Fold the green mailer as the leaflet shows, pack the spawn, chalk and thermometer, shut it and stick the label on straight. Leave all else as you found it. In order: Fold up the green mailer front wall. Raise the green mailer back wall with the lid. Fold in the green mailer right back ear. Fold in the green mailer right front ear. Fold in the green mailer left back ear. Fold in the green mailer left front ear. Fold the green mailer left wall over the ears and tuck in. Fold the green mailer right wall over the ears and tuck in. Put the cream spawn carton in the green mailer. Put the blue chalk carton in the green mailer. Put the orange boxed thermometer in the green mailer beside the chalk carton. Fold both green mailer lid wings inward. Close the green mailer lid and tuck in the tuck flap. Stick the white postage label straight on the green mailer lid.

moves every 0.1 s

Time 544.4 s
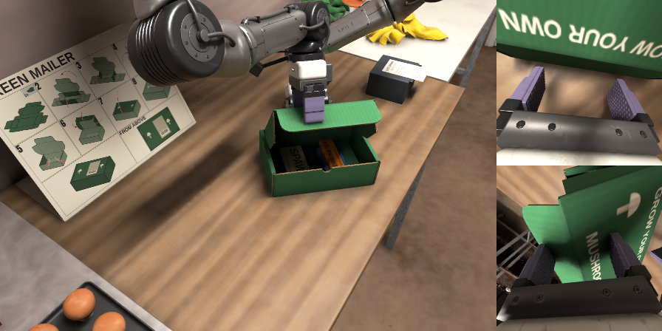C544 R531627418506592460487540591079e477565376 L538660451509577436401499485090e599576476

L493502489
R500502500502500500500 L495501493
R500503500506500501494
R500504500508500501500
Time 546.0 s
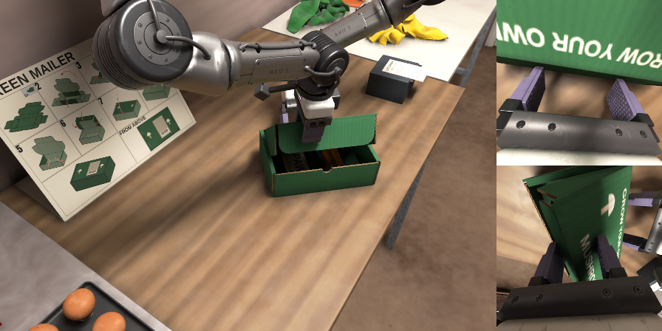C544 R531635417498599516485484598049e467562368 L535661448509577437401499485090e597576475

R500510500515500502500e499498498
R500509500513500502500
R500508500511500502500
R500505501
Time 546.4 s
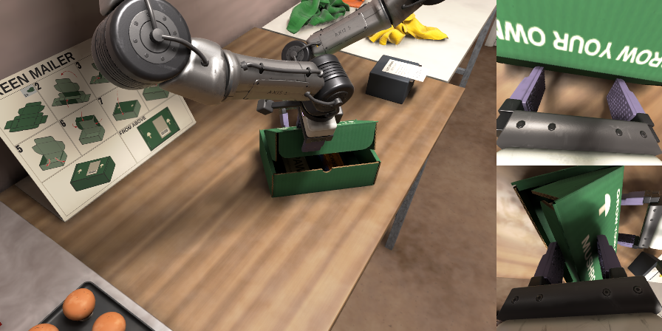C544 R531639416494593537486462592048e467561368 L535661448509577437401499485090e597576475

R499502501502500500500
R499501502
hold
R499502502501500500497
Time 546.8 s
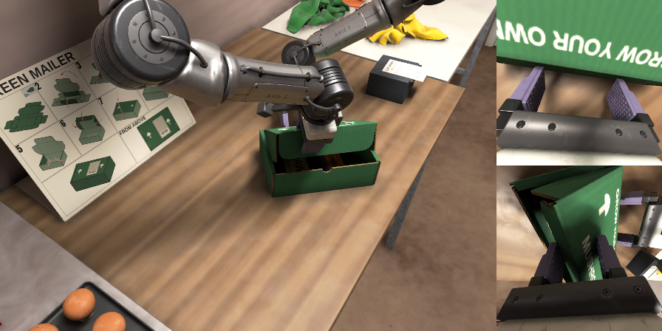C544 R531639416495592539487461591048e467561368 L535661448509577437401499485090e597576475

R499505501505500501496
R499508500508500502508
R500509499508500502500
R500509499507500501510
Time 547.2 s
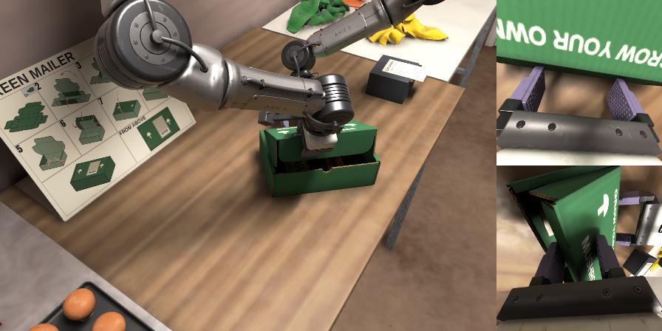C544 R532642415493588547487452587047e467562369 L535661448509577437401499485090e597576475

R500510498505500501504
R500509497502500500516
R501509492495500499500
R501510487489500499529
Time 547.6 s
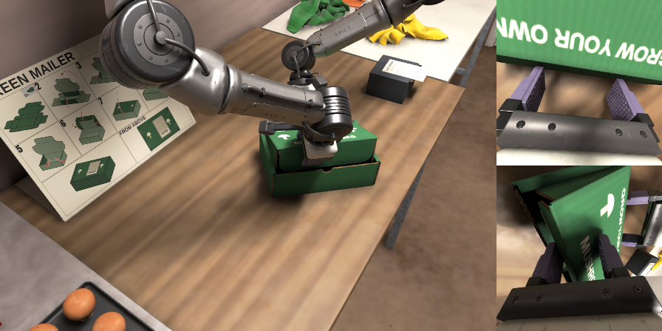C544 R532646413493588547487453587053e468563370 L535661448509577437401499485090e597576474

R502509485486500498500
R502509487484500498535e505497496 L500498503
R501509490482500498500 L500490513501500500500
R501507493482500498500 L504480521504500500500
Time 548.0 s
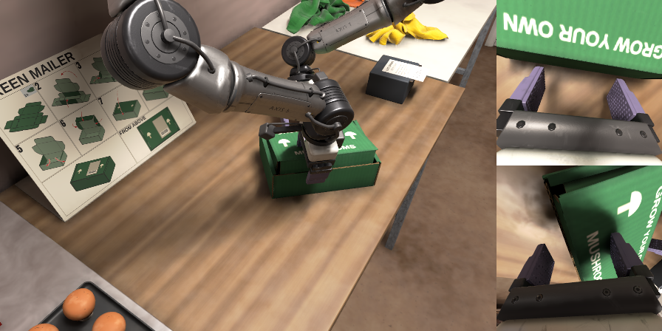C544 R533649407496597524486475596086e470562369 L536658451509578438401500485090e598576476

R500506497482500498500 L515469522510500501500
R501506498484500497500 L526462517516500502500e547478503
R501508499487500498500 L533459514518499503500e551474500
R500509499490500499500 L534460515519496503460
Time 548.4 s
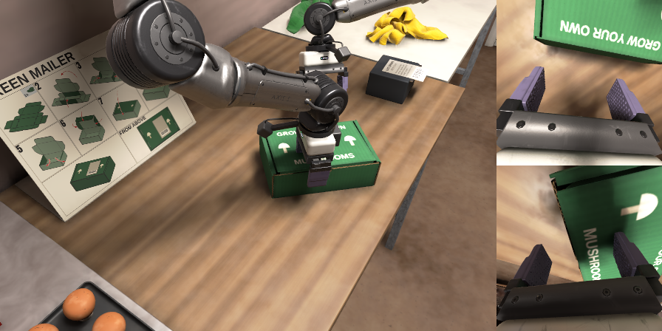C544 R533652406500600504486496599089e471563371 L547641459507590458401500484090e616568478

R500506500494500499500 L539470518520486504460
L542482518520477504460
L542491518520471503500
L540496519519469502460
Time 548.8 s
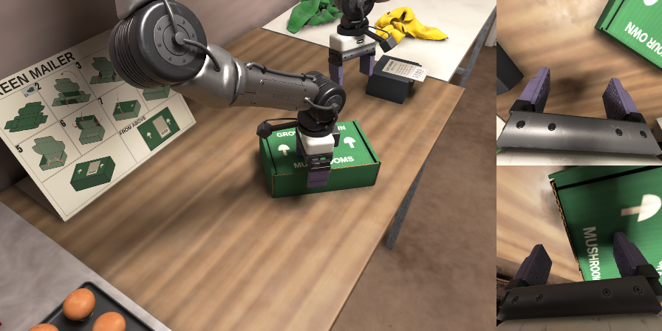C544 R533653406500600500486500599089e471564372 L563634466510598486410503456077e632555483

L538498518518468502460
L538498518518468502468
L538497517518468502500
L537497518518468502500
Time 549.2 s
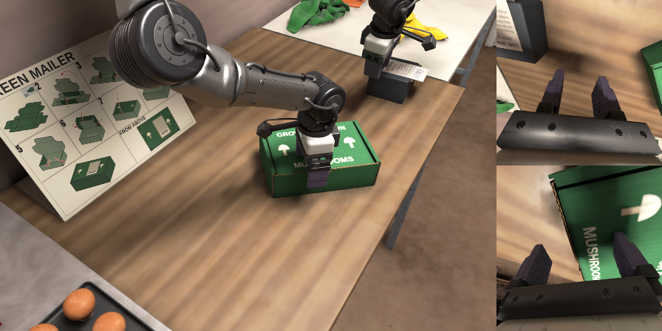C544 R533653406500600500486500599089e471564372 L579633474506598518441518421042e642543487

L537497518518468502500
L536496518518469503500
L535496517518469503500
L535496516518468502500
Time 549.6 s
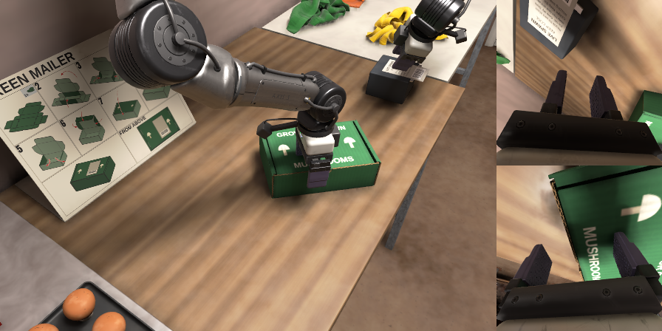C544 R533653406500600500486500599089e471564372 L597631482485588545487543411036e650530489

L534496515518468502500
L534495515518468503500
L534495515518468503500
L534495515518468502500
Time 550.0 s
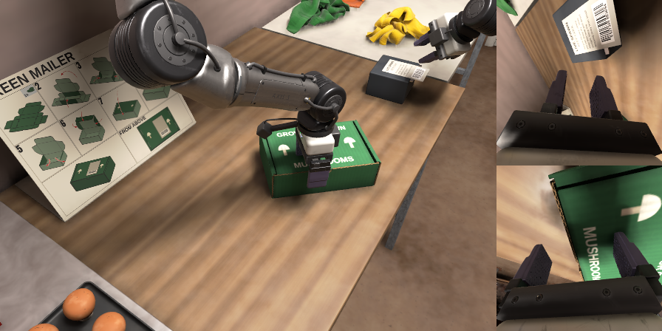C544 R533653406500600500486500599089e471564372 L613629489457573553526566429036e653521491

L534496513518468502500
L533499512518469503500
L529512510515473503500
L523525507512479502500
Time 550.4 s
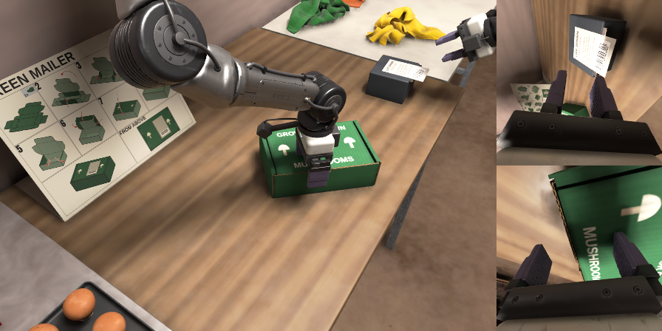C544 R533653406500600500486500599089e471564372 L626631494435561546546579460036e652523492

L512531503507488501500
L504530501
L500518500e492517491
hold
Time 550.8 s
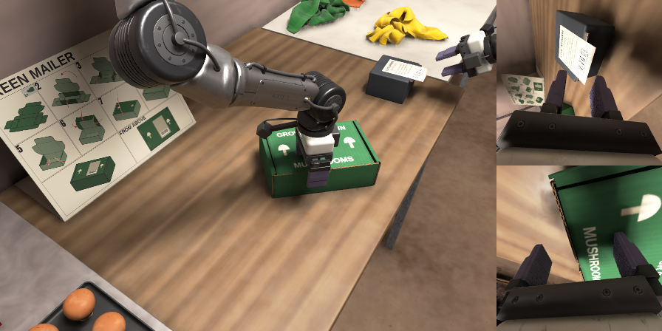C544 R533653406500600500486500599089e471564372 L629642494430557543548582470036e646536488

hold
hold
R500487500 L494511503
R498475503499500500460 L488521507500499500500
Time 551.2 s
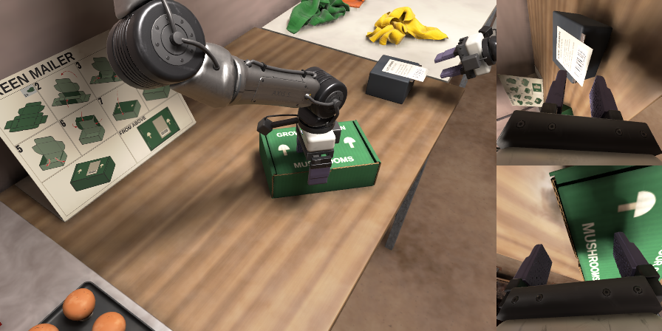C544 R533649406501600500486500599089e471564372 L628645495430557543549582470036e645538487

R490474513498500500460 L481521509
R484480525497500500460e491501500 L481514511
R480487535496499500460e492506508 L484504511
R478492536495500499460e491510514 L487496508500500499464
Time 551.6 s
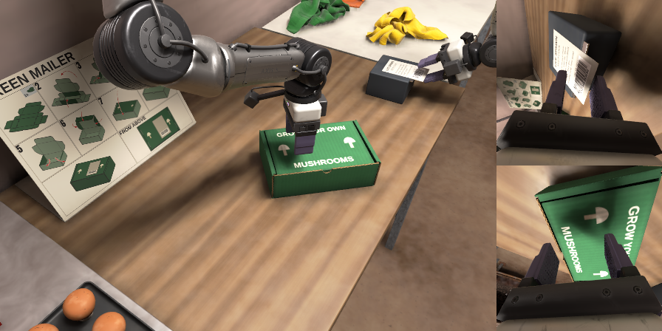C544 R525641417501600495485505599062e467564371 L620649499430557542549582470036e641543489

R477494537495500499460e491512517 L494495504
R477495536495500500460e492512518 L498498502
R480495532495500500460e494511518
R483496526496500499460e495509516
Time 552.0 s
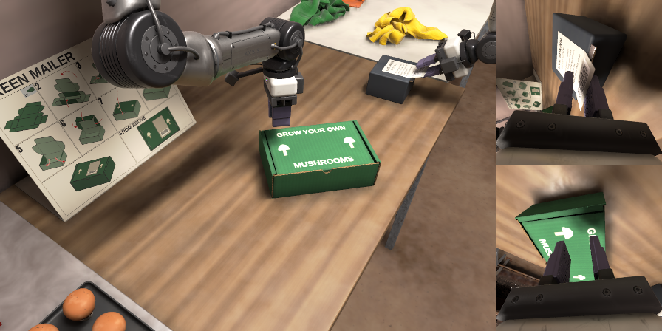C544 R516639432502599487486513598026e463569379 L619649500430558542550582470015e642541490

R490498515
hold
hold
hold
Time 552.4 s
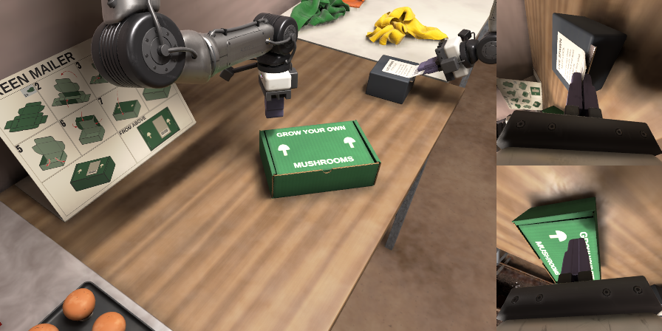C544 R515638435502599486486514598000e462570381 L619648500430558542550582470000e642541490

L502491498
L505479497
L508468495
R501500500 L505460495
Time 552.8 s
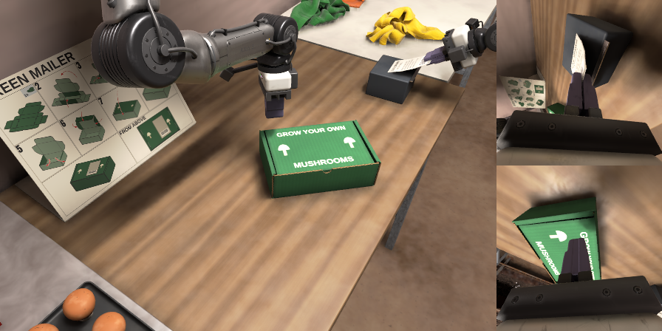C544 R515638434502599486486514598000e462570381 L621638499430558542550582470000e647533492

L495459488500503501500
L483465479500506501500
L470481467500510500500
L460496461500513500500
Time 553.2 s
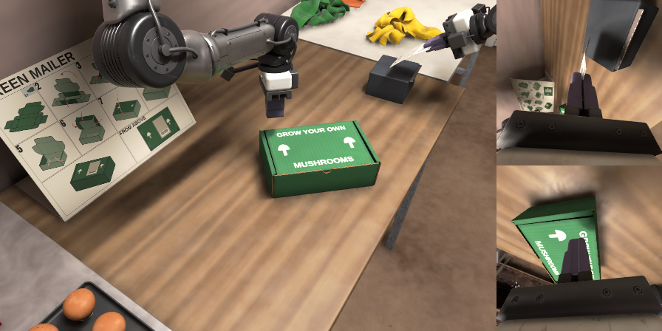C544 R515638435503599487486514598000e462570381 L614626490434558548547582466000e653522492

L455503457500514501500e495525475
L454504457500514501500
L456503456500514500500
L456503458501514500500
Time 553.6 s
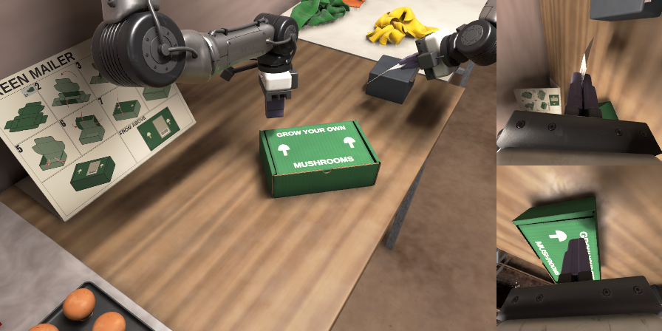C544 R515638435502599486486514598000e462570381 L595627472446558561538582457000e649534480

L456503458500514500500
L456503457500514500500
L457503457500514500500
L457503456500514500500e470530450
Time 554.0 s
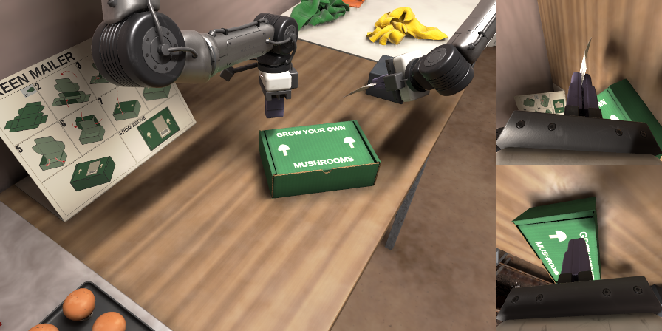C544 R515638435502599486486514598000e462570381 L573629451462557573527582449000e639549463

L457503457500514500500
L457503457500514501500
L456503458500514501500
L458503458500514500500
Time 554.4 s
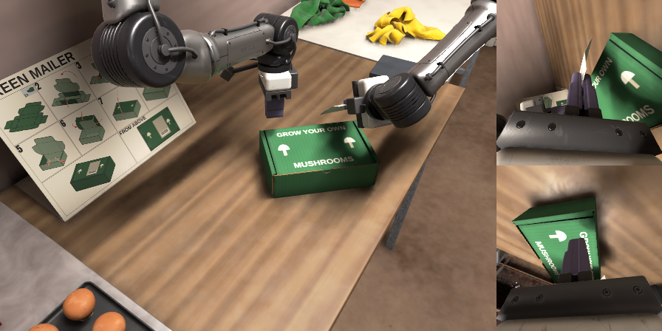C544 R515638435502599486486514598000e462570381 L556630434477557579516582445000e622560440

L465502464500512500500
L473501473500509500500
L486501486
L495500496499501500500
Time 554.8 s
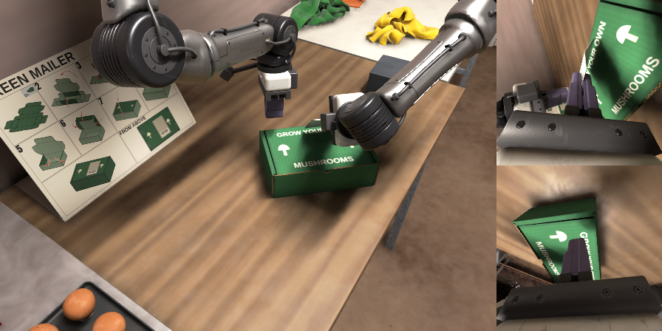C544 R514638434502599486486514598000e462570381 L544631422488557581508582444000e607564427

hold
hold
L500510499500500500500
L501518498
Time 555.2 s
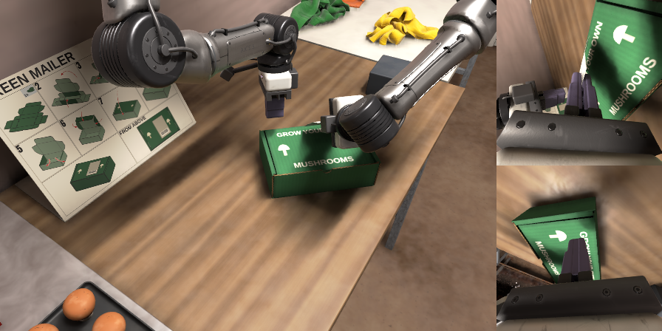C544 R515638435502599487486514598000e462570381 L544633421488557581508582443000e606564427

L501519495
R502501500 L502518491
R514504500 L501518490
R528507501 L501517491
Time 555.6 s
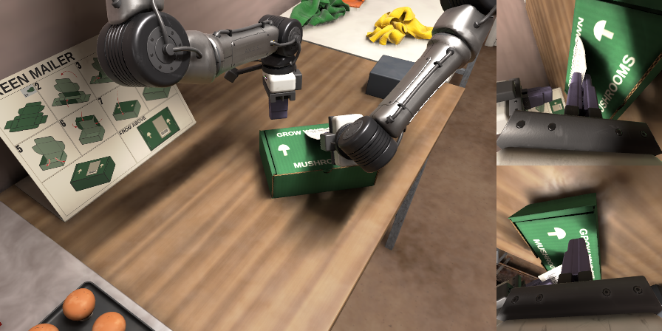C544 R517639435502599487486514598000e464570382 L545640418488557581508582443000e600566425

R539509502 L502516494
R543510501e534502513 L501515496
R543511501e535500514 L500513497
R539512500e531500515 L500510498
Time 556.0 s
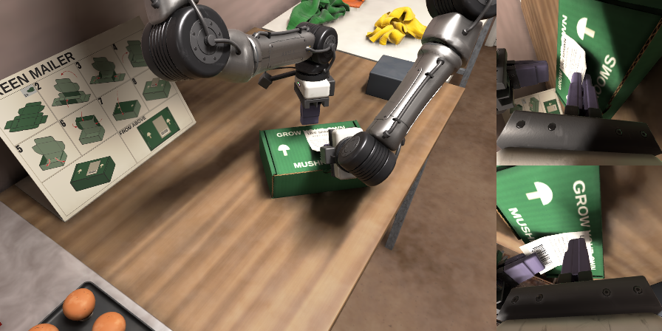C544 R537644435502599487486514598000e478571388 L545647416488557581508582443000e593567424

R526514501 L501506499
R514516500
R505516500 L500500500
R501514500
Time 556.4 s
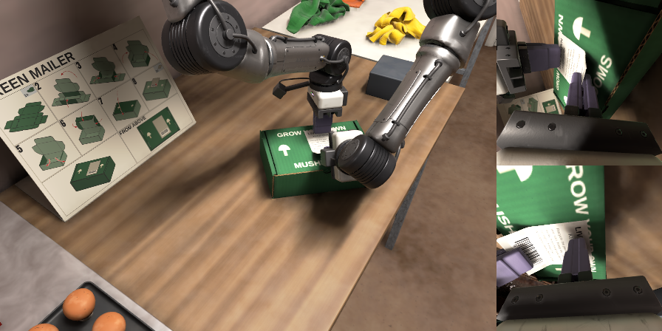C544 R543651435502599487486514598000e484572393 L545648416488557581508582443000e592567424

R499508500
hold
hold
L500500500500501500513
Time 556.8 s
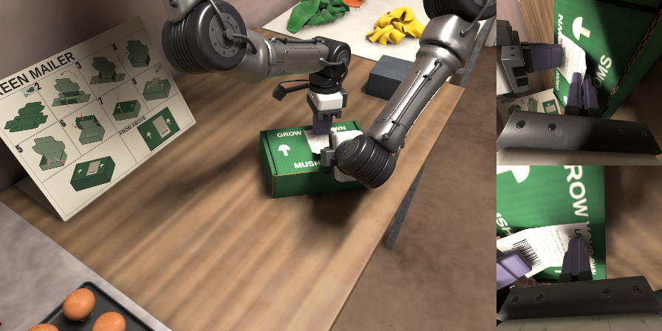C544 R543652435502599487486514598000e484572394 L545649416488557581508582443000e592567424

hold
hold
hold
hold
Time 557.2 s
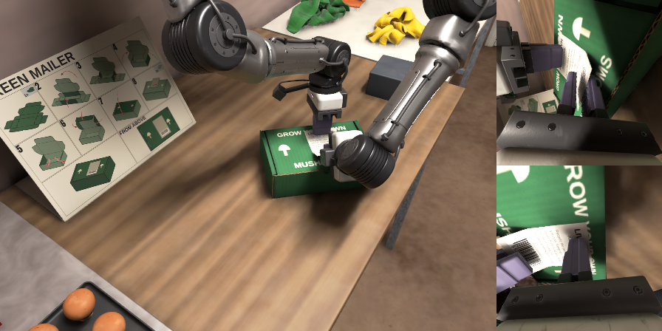C544 R543652435502599487486514598000e484572394 L545649416488557581508582443012e592567424

hold
L501496495
L502489487
L503480478500499500540e507489486
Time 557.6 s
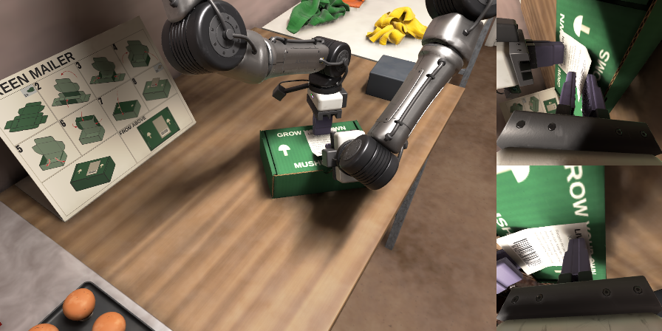C544 R543652435502599487486514598000e484572394 L546646413488557581508582443014e592567422

L504471473500499500540e512486483
R500500496504500501500 L506464471500500500540
R501494489511500502500 L506460470500500500540
R502492479512500502500 L515463473500500500540
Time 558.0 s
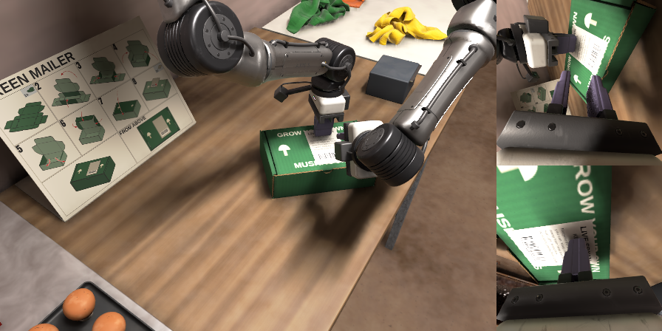C544 R543650432500600497486503599000e483571391 L548629399488558581508582443031e599560415

R503496473 L530470480500500500540
R504505480e501494488 L543478490501500500540
R502511492 L550485496501500500540
R501510498 L547489498501500500540
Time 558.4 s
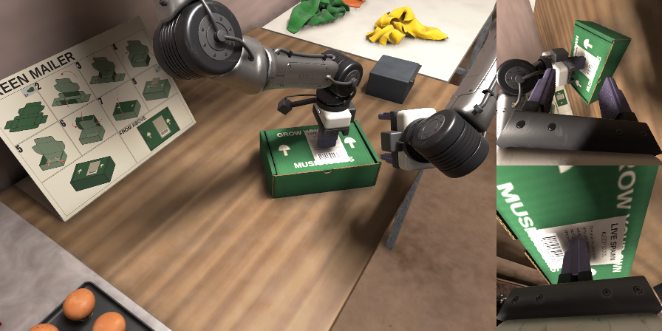C544 R544652425500600500486500599000e483569386 L567620395488558581508582443067e612553415

R499505501 L538492499
R500500497 L525495500
R501492490 L511498500
R502490481 L501499500
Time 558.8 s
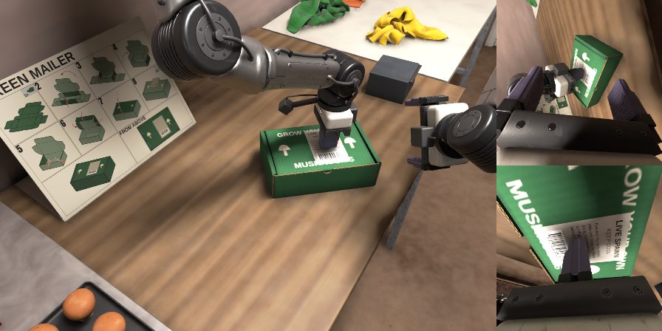C544 R544651423500600500486500599000e482569384 L576618395488557581508582443094e618550417

R503497476
R503506481
R501511492
R500511499
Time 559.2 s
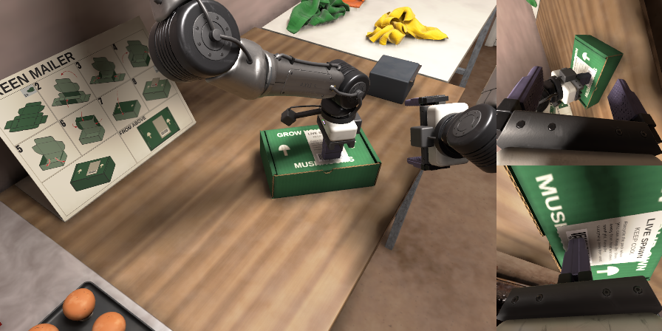C544 R545653416500600500486500599000e482567382 L576618395488557581508582443094e618550417

hold
hold
hold
R500490500 L501500500
R497475501500500500540
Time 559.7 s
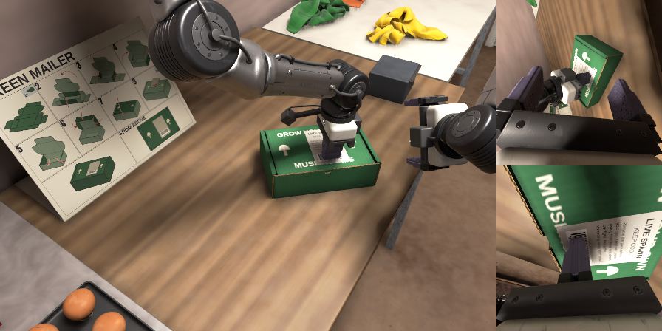C544 R545651416500600500486500599000e481567381 L576618395488557581508582444094e618550417

R484466503500500500540e484491479
R468465505500500500540
R454470507500500500540
R447474509500500500540
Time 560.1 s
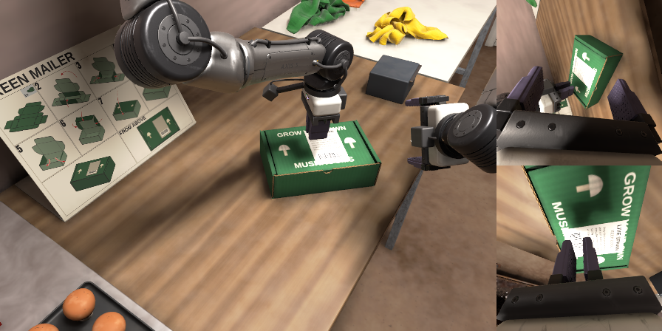C544 R533637418500600500486500599018e470564372 L576618394488557581508582443094e618550417

R446476509500500500540
R447476509500500501540e459492489
R454480508500500501540e466492491
R465485506500500500540
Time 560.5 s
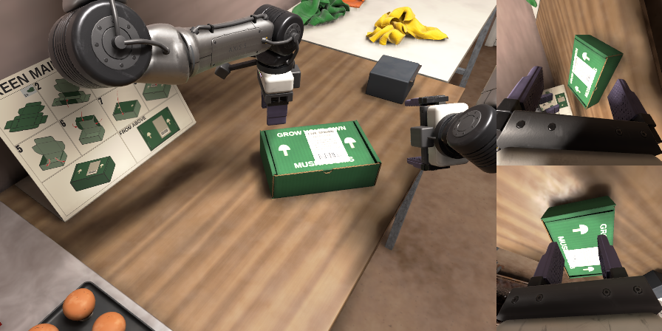C544 R513628421500600500485500599049e453561368 L576618394488557581508582443094e618550417

R481492503500500500540
R494497501 L500500500
hold
hold
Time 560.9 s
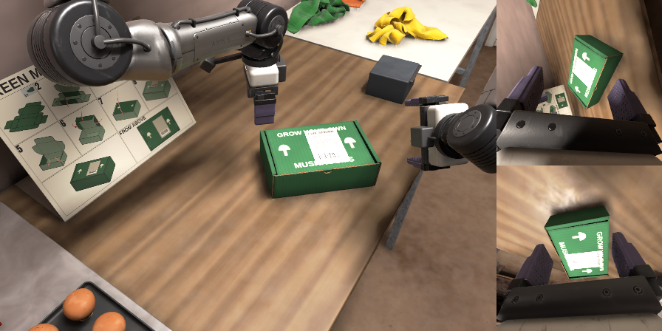C544 R506625422500600500485500599090e448560367 L576618394488557581508582443094e618550417

hold
hold
hold
hold
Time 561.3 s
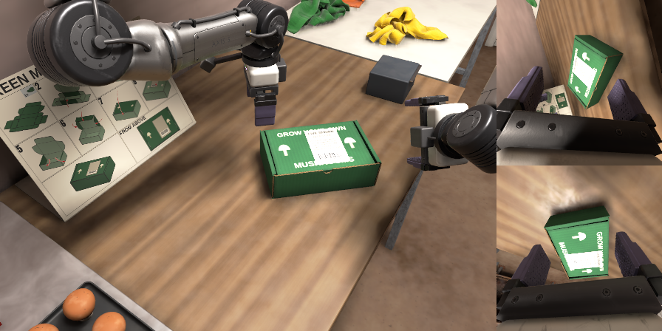C544 R506625422500600500485500599094e449560367 L576618395488557581508582443094e618550417

hold
hold
hold
hold
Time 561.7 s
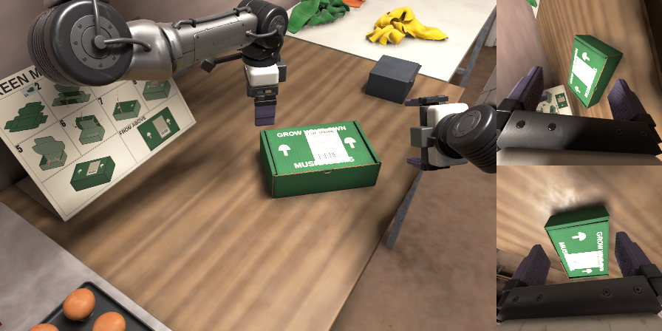C544 R506625422500600500485500599094e449560367 L576618395488557581508582443094e618550417

done
